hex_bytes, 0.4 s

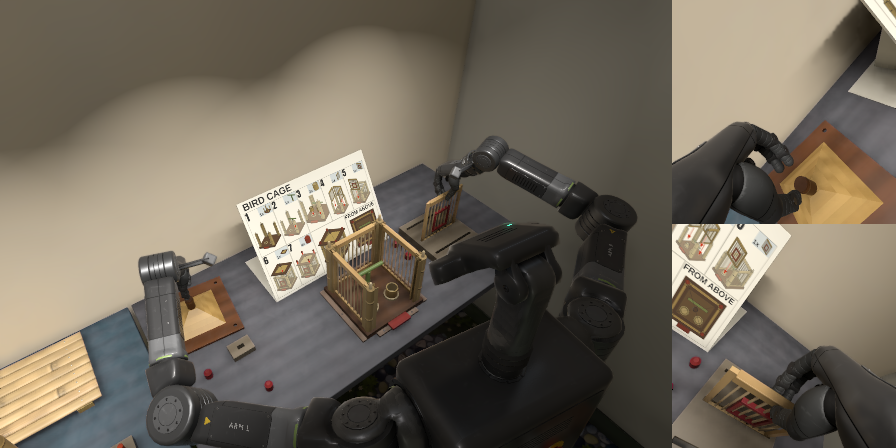R 306 835 1012, 1 100 0, -58 0 81, 7, tips 15 36 124, 24 58 125, 7 58 125, -10 40 60, -21 39 55. L -406 887 712, 0 100 0, 33 0 -94, 28, tips 15 -25 125, 23 -68 126, 6 -68 126, -10 -40 66, -21 -39 60. Base. Camera 1013, -1 68 73, 100 2 0

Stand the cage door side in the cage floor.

9C772449E800800800FFF80080080080080080080080080080280B7DA7FE8077F2800800800800800800B5D800800800800800800800800800800800800800800800800800800
